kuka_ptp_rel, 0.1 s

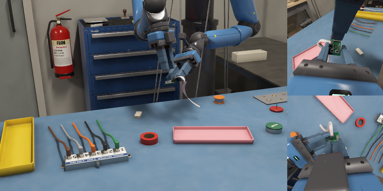R joints -44 25 97 9 -106 -38, 442 186 201, 9 31 -95, 99 -8 7, 22. L joints -14 -36 129 -33 -34 -163, 415 200 156, 91 8 -42, -6 -95 -31, 39. Torso joints 721. Camera 1435 853 525, -74 -58 -34, -61 79 -3

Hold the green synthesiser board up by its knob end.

R: PTP_REL {A1 -0.29, A2 -0.37, A3 -0.42, A4 -0.13, A5 0.83, A6 0.12}
L: PTP_REL {A1 0.08, A2 -0.07, A3 0.07, A4 0.08, A5 0.07, A6 -0.11}
L: GRIP(0.4)
